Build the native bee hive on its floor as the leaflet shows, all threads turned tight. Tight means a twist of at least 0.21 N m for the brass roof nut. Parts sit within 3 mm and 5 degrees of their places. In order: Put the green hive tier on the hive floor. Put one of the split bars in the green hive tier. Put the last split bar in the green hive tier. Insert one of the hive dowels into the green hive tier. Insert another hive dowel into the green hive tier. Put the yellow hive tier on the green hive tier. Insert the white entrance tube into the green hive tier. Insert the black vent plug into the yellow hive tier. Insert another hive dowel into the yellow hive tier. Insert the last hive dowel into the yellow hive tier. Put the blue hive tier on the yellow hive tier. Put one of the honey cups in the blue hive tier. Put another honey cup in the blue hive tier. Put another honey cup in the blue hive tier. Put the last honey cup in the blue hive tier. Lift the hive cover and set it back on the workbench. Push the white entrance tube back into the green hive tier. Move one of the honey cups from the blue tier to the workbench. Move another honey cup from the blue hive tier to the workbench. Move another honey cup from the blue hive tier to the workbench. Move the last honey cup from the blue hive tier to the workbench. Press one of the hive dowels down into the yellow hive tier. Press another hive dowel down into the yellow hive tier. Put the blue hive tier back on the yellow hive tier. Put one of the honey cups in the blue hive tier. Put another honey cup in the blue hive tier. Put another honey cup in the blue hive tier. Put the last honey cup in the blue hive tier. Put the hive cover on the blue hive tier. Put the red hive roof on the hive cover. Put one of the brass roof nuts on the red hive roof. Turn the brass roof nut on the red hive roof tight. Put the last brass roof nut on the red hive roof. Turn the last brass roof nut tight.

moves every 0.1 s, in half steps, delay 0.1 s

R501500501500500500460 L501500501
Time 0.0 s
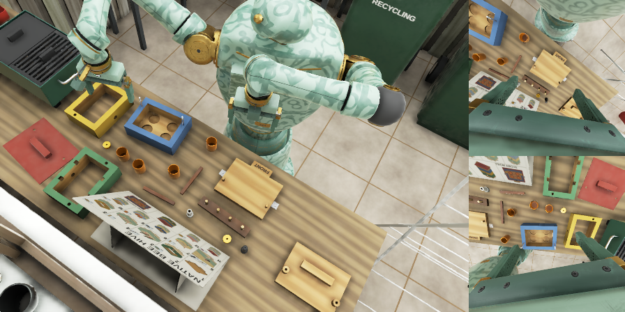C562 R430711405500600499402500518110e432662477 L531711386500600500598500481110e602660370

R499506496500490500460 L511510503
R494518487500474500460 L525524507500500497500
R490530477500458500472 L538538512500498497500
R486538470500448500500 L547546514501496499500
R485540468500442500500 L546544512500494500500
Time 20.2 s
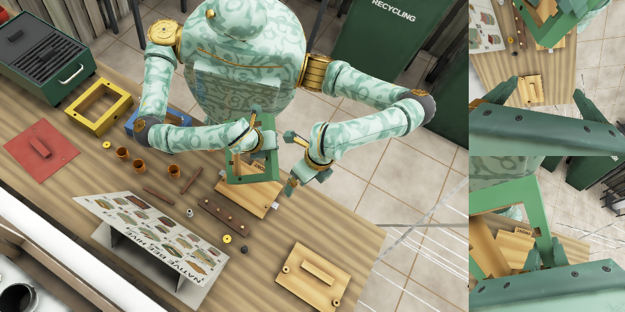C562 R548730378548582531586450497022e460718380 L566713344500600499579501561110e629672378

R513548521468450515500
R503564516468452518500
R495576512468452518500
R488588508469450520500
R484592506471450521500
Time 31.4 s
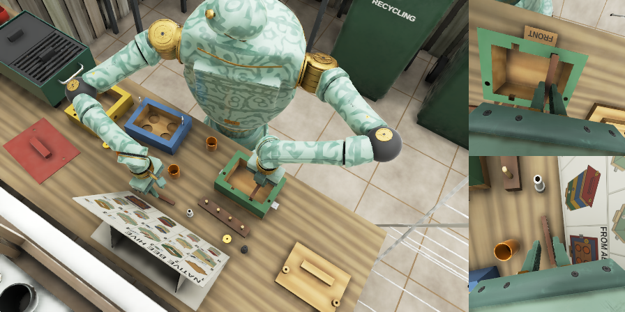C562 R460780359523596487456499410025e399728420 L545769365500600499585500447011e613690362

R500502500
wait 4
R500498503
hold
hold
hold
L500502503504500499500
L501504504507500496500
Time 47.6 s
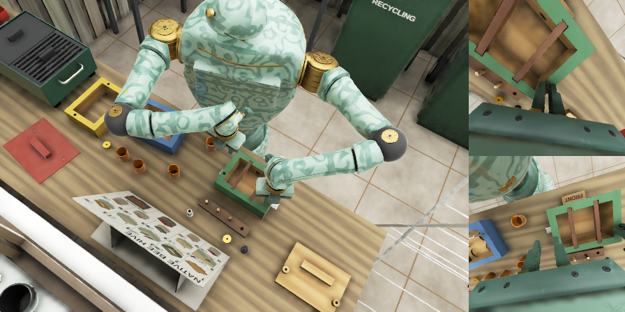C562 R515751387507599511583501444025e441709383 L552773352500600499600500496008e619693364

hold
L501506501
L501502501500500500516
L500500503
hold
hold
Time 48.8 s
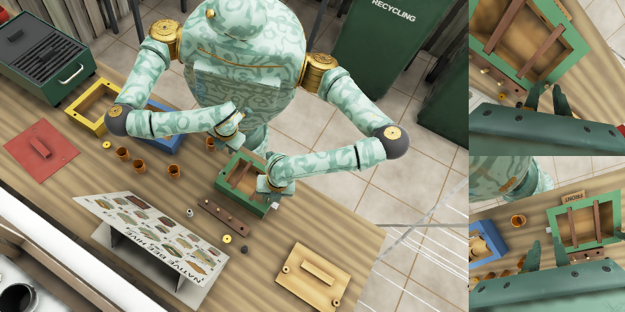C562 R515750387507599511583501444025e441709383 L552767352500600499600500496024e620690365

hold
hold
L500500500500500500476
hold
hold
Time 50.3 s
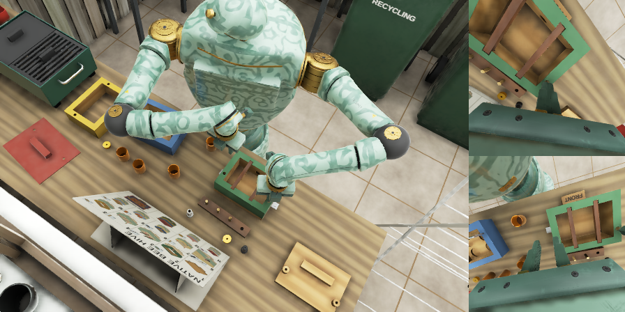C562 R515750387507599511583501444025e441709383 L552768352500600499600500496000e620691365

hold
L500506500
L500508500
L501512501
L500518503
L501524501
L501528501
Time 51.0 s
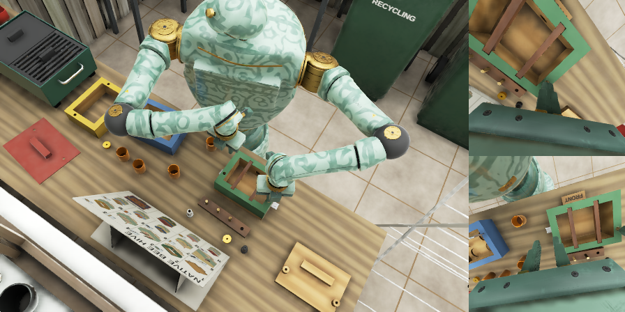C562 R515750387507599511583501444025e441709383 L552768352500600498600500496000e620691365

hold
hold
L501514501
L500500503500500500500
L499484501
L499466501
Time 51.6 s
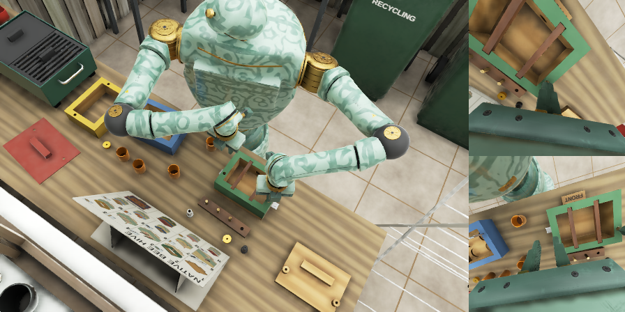C562 R515751387507599511583501444025e441709383 L552768352500600498600500496000e620691365

L500450503
L501444501
L500452500
L500462500
L500480500
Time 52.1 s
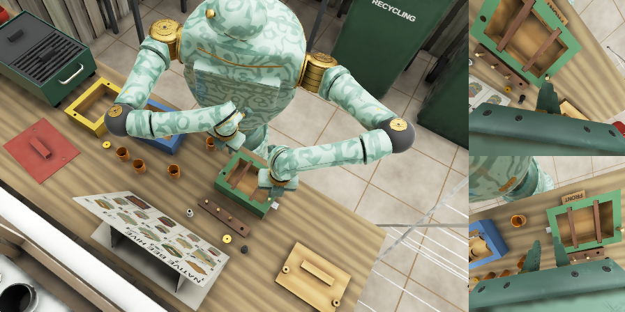C562 R515750387507599511583501444025e441709383 L552757352500600498600500496000e621686367

L501492501
hold
hold
B500501499
B497506491
B491515477
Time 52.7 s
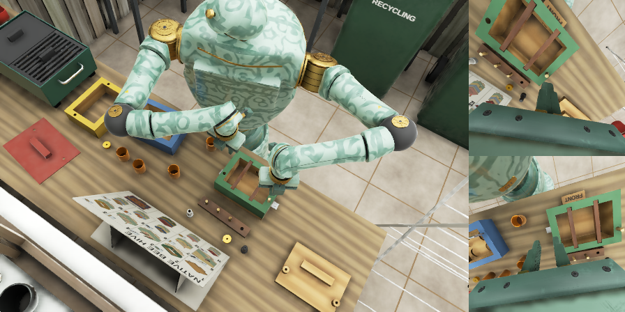C562 R515750387507599511583501444025e441709383 L552755352500600498600500496000e621684367

B486526462
B483534451
B481538446
B482536447
B484530455
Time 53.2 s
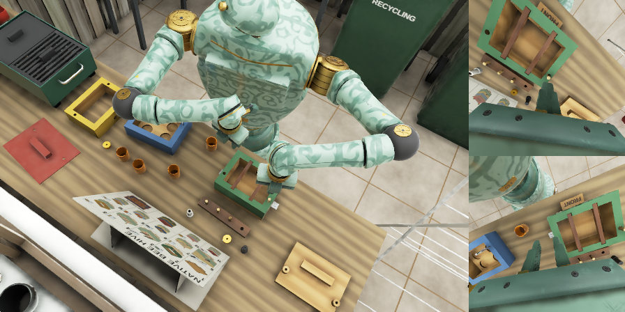C562 R519750393508599510574501433025e445709399 L550755353499600498598500483000e621684359

B489521469
L497500500 B494511485
B495507489
B490512479
B482521463
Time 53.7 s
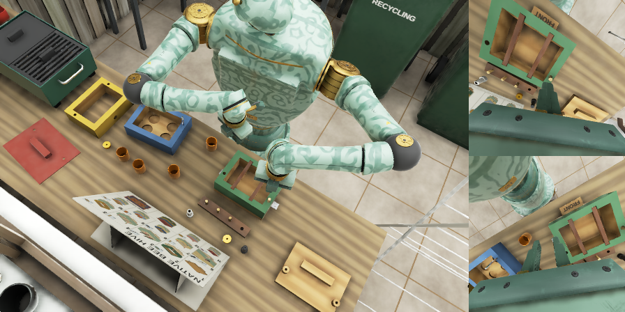C562 R522751397509599509567501426025e449709411 L549755354499600498596500473000e620684353

B476529451
B473533446
B474532447
B478527454
B484520466
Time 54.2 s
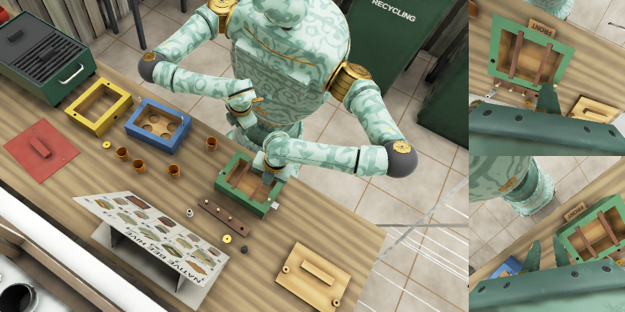C562 R528750408510599507554501416025e458709433 L548755361499600498590500457000e617684348

B492510483
B494506489
B487509479
B476517462
B468524449
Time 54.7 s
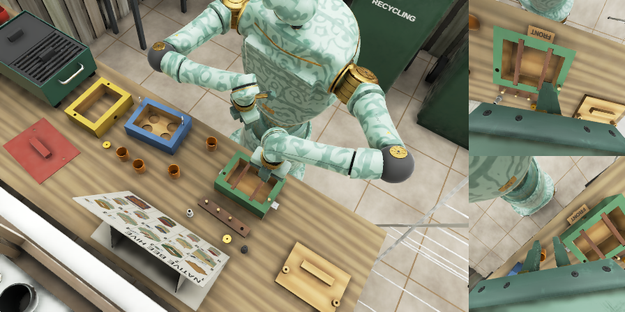C562 R530751412511599507546501411025e464709445 L546755364499600499586500449000e615684345

B464528443
B466526446
B472520456
B482513471
hold
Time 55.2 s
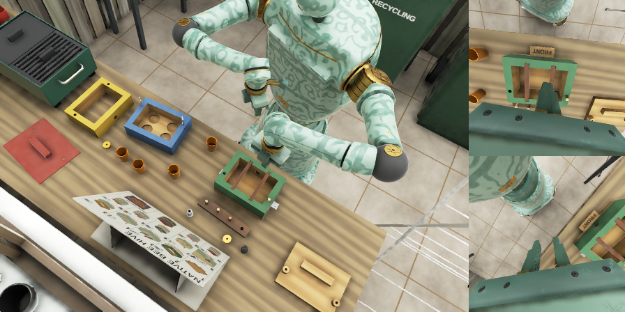C562 R541750427512599504529501404025e480709471 L547755377498600498576500435000e610684345

hold
hold
hold
hold
hold
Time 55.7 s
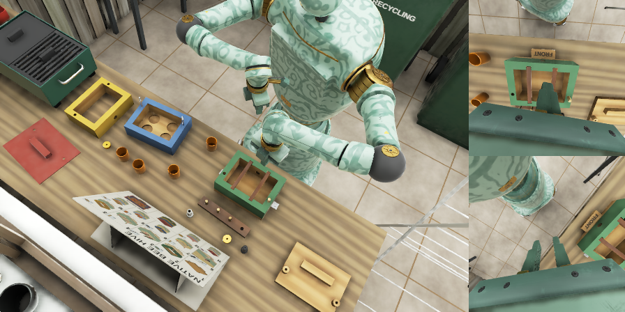C562 R541751428512599504527501404025e482709473 L547755378499600499574500433000e610684345

hold
R467504503497516503521 L487510479500490500538
R432508505496536504500 L473520457500478500500
R402512508495550507500 L458528441500468500500
R389512508494556508500 L451532431500464500500
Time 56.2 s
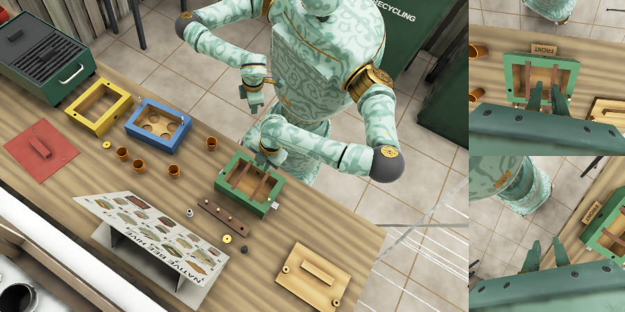C562 R535751429511599501515499401025e479709479 L544757374499600499579500439033e609686345

R383512508492560510500 L449536425500462500500
R381512508491562508500e476510581 L447536424500460500500
R381512508490562507500e482516576 L446536425500460500500
R382512509488560505500 L447536424499460501500
R383512508487560504500 L449534425499462501500
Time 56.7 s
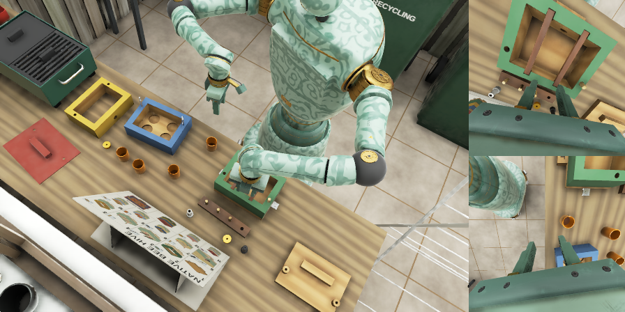C562 R505755431503599490463492408046e471711500 L530766355500600500595500469038e600693346

R383512508487560504500 L453532432499464501500
R383512508486560502500 L466534453499474501500
R382512506484560501500 L483532475499486501500
R383512508485560498500 L493522490
R383512508483558496500 L497510497499498501500
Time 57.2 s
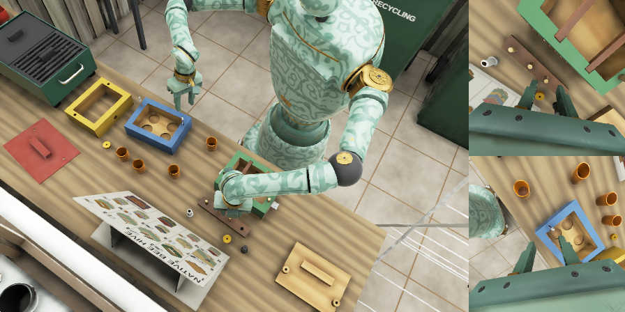C562 R474758432493598479421482442046e470714515 L520775340500600500600500495038e590701348

R383510508480558496500 L499504499
R383510508479558495500 L500500500
R382510506479558495500
R384512505478558493500
R384510505476556492500
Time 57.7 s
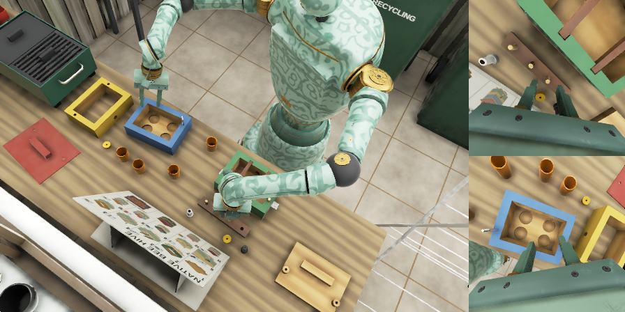C562 R443761434485594469402482494046e471718521 L520777340499600499600501495038e590702349

R385512507475556490500
R386510505474554489500
R394512504475550490500
R422518503482538495500
R455524500489522497500
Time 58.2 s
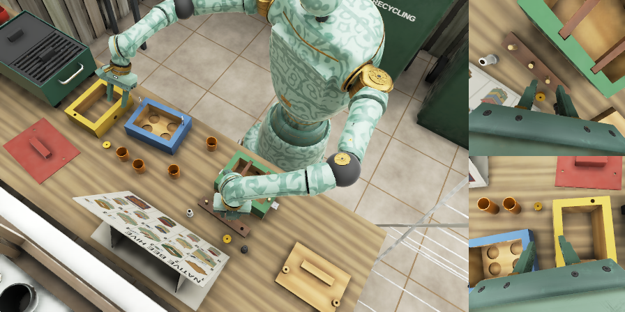C562 R412764436476588459410496544046e471721515 L520777340499600499600501495038e590702348

R482520498493510498500
R493510498
R499502499499502501500
hold
hold
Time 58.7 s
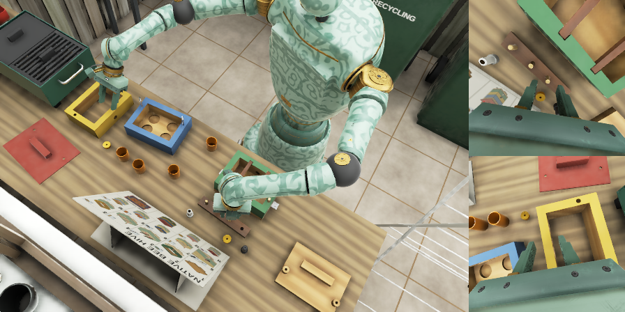C562 R406768437473586457416501554046e471723512 L520777340499600499600501495038e590702348

hold
hold
L503520500
L504540499
L504548499
L503538500
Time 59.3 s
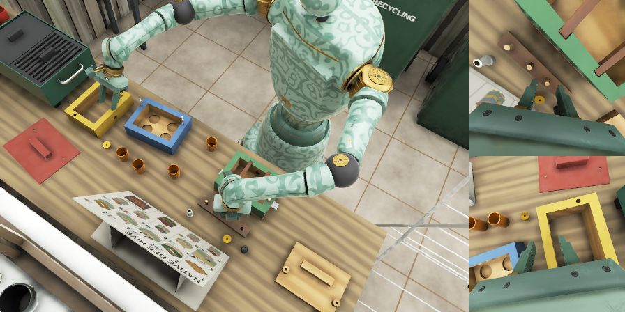C562 R406768437473586457416500554046e471723512 L520781340500600499600500495038e589704349

L501522501
hold
L500500500
hold
L501498499500498500462
hold
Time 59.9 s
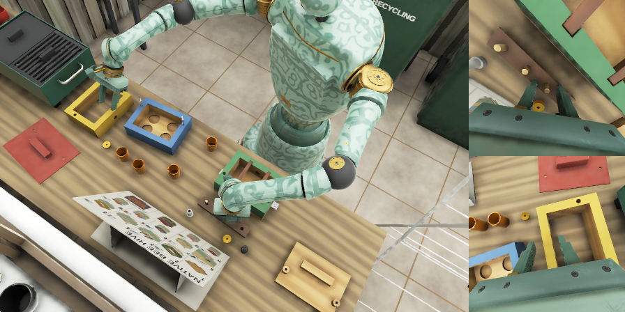C562 R406768437473586457416500554046e471723512 L520786339499600499600501495038e588707349

L501498501
hold
hold
hold
L500490500
L501466501
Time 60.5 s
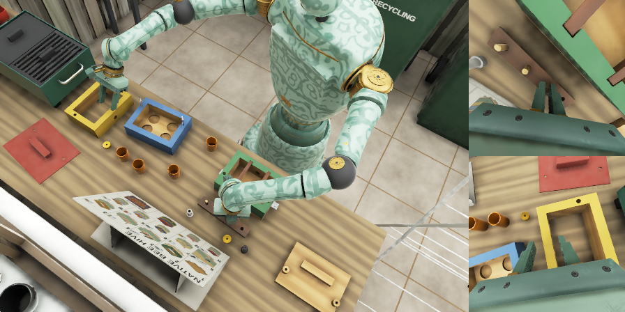C562 R406768437473586457416500554046e471723512 L520786340499600499600501496008e589707349

L500438506
L496424522
L494422541
L490424558
L488430567
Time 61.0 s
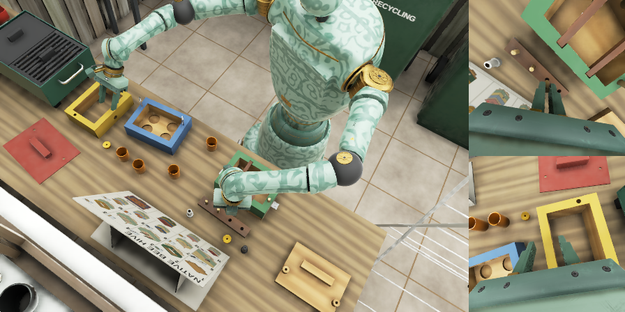C562 R406768437473586457416500554046e471723512 L520772344499600499600501496008e590699348

L486452583503502500500
L484476595
L483492598
L484498593500500500500
L489508569
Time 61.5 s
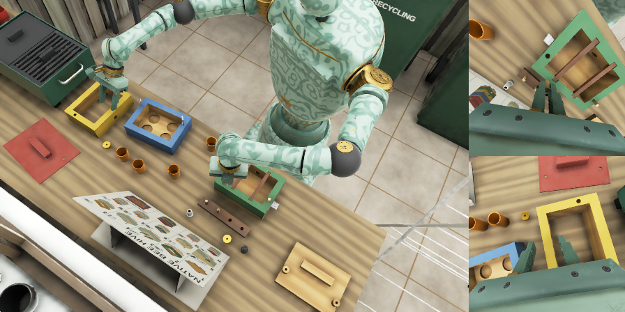C562 R406768437473586457416500554046e471723512 L516761365499600500600501495008e586692352

L494518541
L498516518
L500508508
hold
hold
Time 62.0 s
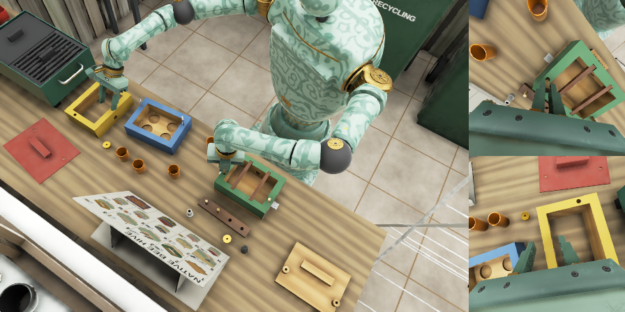C562 R406768436473586457416500554046e471723512 L514764376499600500600501496008e582694354

hold
L503502500
L504506502497500500500
L503510500
L503512500
L501512499
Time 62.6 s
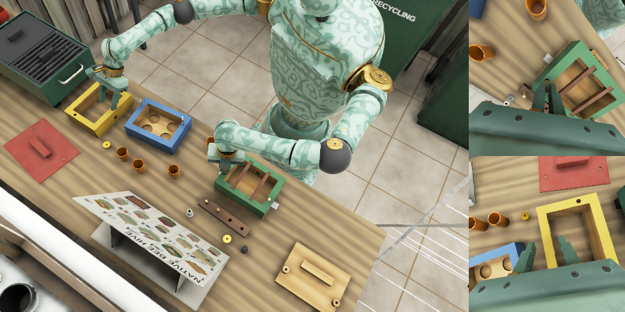C562 R406768437473586457416500554046e471723512 L514766376499600499600500495008e581694354

L501512501
L501508501
L501508501
L501514501
L501520501
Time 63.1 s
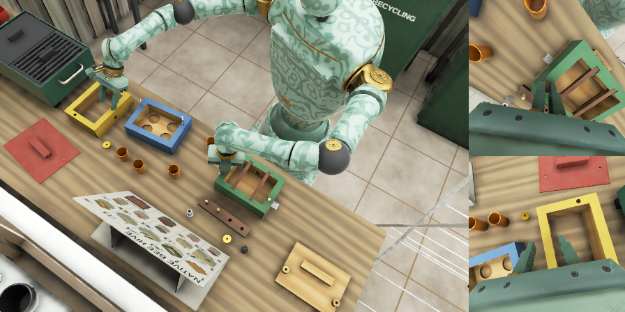C562 R406768437473586457416500554046e471723512 L514768376499600498600501496008e581695354

L503518500
L503516500
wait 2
L501508501
L501502501501500499516
L501500501
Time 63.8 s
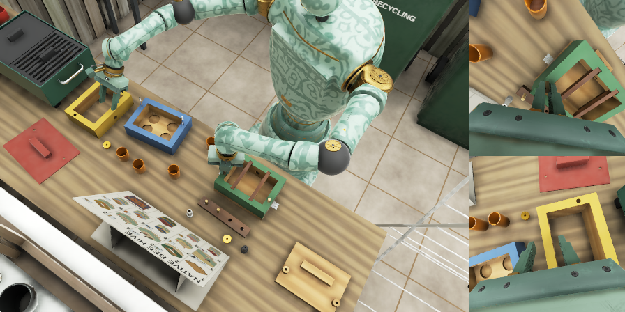C562 R406768437473586457416500554046e471723512 L514769376499600498600501496008e581696354

hold
hold
L503496500
L501488499
L500478500
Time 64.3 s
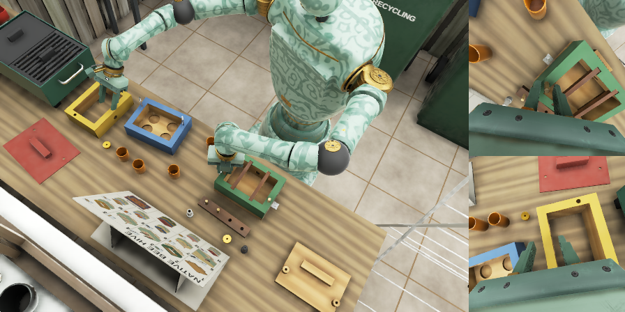C562 R406768437473586457416500554046e471723512 L514769376499600499600500496024e581696354

L500474500
L501476501
L501484501
hold
hold
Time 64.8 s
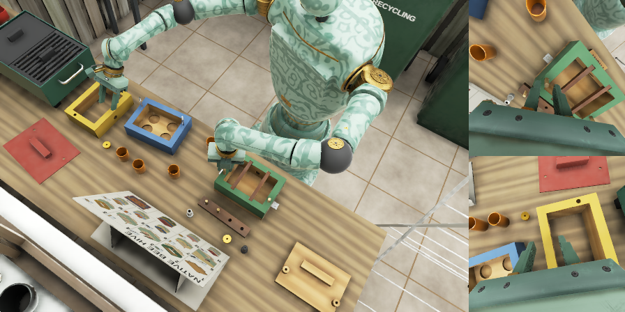C562 R406768437473586457416500554046e471723512 L514764376499600499600501496024e582693354

L500498500500500500476
hold
hold
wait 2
L503500500
hold
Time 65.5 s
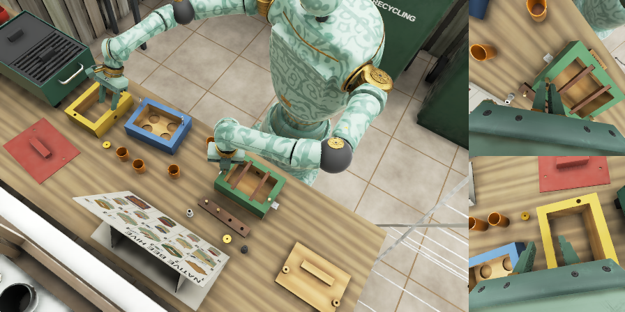C562 R406768437473586457416500554046e471723512 L514764376500600499600500496000e582693354

L500506500
L500512500
L501518501
L503518500
L503524500
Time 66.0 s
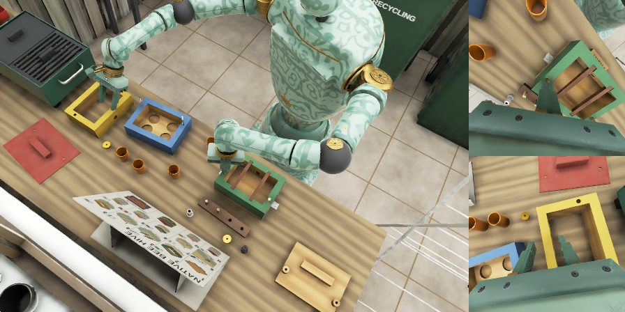C562 R406768437473586457416500554046e471723512 L514765376499600499600501496000e581694354

L503526500
L503526500
hold
hold
hold
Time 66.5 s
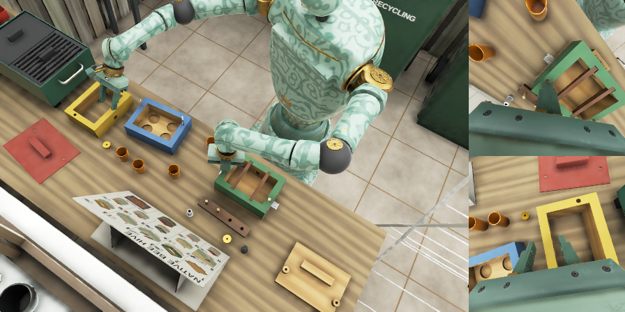C562 R406768437473586457416500554046e471723512 L514766376499600499600501496000e581695354

hold
L504520499
L504526499
L504532499
L504532499
L504530499
L504528499
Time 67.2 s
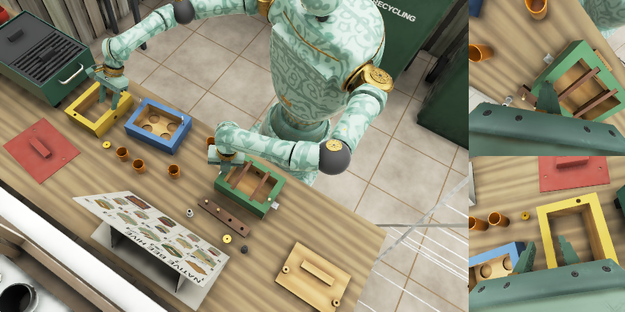C562 R406768437473586457416500554046e471723512 L514768376499600499600501496000e581696353

hold
hold
R500524494
R502544493500498500500
R500552494
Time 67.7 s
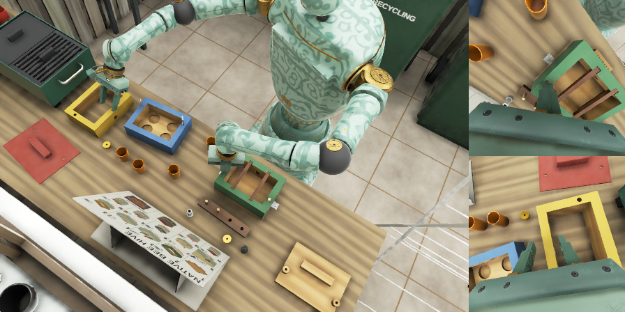C562 R406771436473586457415501553046e472724512 L514768376498600499600502496000e581696353

R499544499
R499528499
hold
hold
hold
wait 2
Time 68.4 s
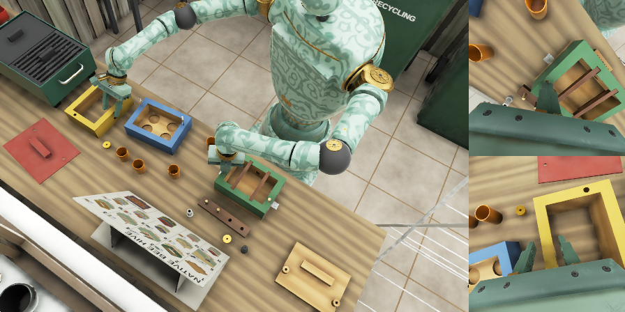C562 R406778436473586456415500553046e473728510 L514768376498600499600502496000e581696353

R497502494
hold
hold
hold
R497518500
R499532499
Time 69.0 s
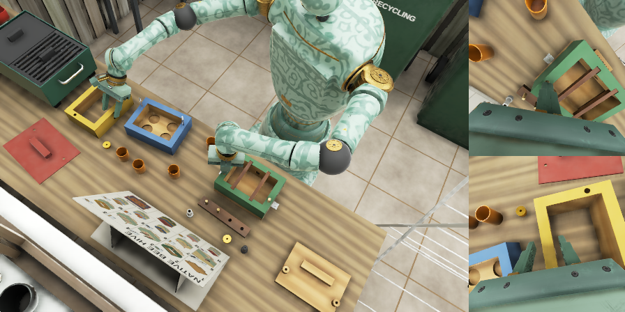C562 R406778436473586456415500553046e473728509 L514768376498600499600502496000e581696353

R499528499
hold
hold
R499502499500500500460
R499502499500500500460
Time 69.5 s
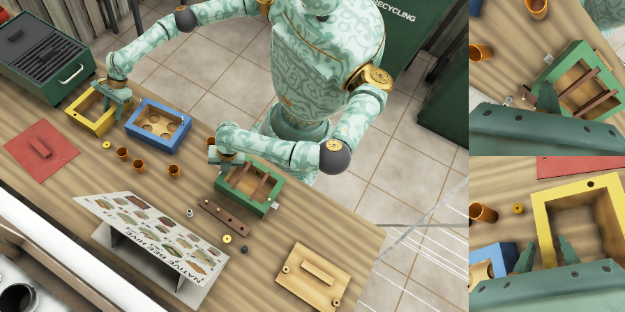C562 R406783436473586456415500553046e473729508 L514768376498600499600502496000e581696353

R499502499501500499460
R500502497501500499479
L504526499
R500500497 L503514500
R500494497 L501500501500500500500
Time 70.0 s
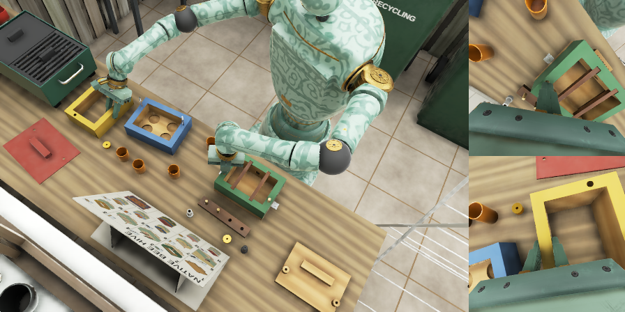C562 R406783436473586456415500553022e473729508 L514768376498600499600501496000e581696353

R503468497501498499500 L504482504
R512436495503492500500 L509466513500504500500
R529408490504484502500 L529454538500510500500
R546396485507476502500e489452515 L548452559500516500500
R552392480510470502500e490448507 L557452572500520500500
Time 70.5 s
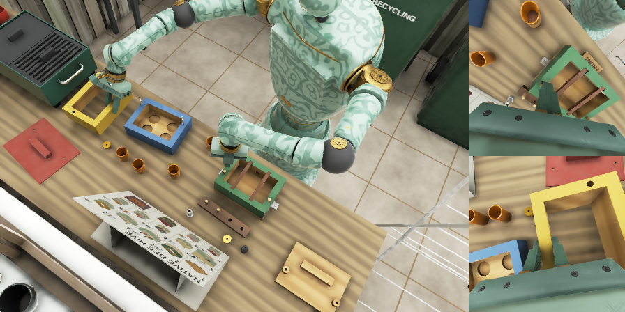C562 R410770434477587457412500547022e472725510 L518761381498600499600501491000e583692353

R556394479510468502500e490450498 L558452577501522499500
R568408474508466500500e495460494 L560452578501520499500
R580420469508466500500e498464491 L558450577501520499500
R597448464508466500500e498478489 L560452578501522499500
R608474459507466499500e499492490 L560452578501522499500
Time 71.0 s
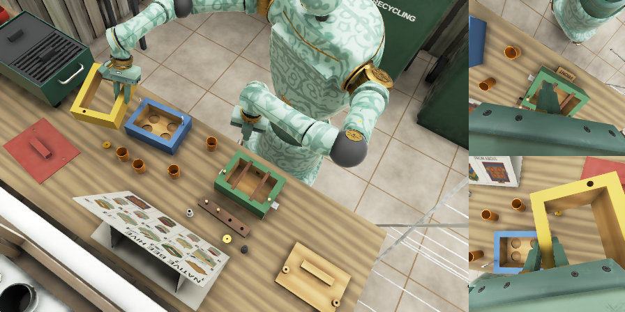C562 R427747427489591460402497520022e470714510 L533749400498600499596501473000e587683353

R611492456504466499500e501500489 L560452578501522499500
R614496456501466499500e502502485 L560452578501522499500
R617496457501466499500e503502479 L560452578501520499500
R616498458501466499500 L557454572501520499500
R614498456501468499500 L548462559500516497500
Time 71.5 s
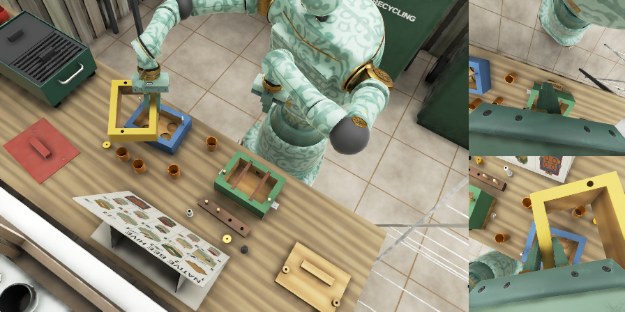C562 R456746417503592462401499490022e470713507 L548737420498600499589501455000e586675358

R613496455499468499500 L536472546500512497500
R614496456499468499500 L520486528
R613498458499468499500
R613498458499468499500 L501498501
R613496458499468499500
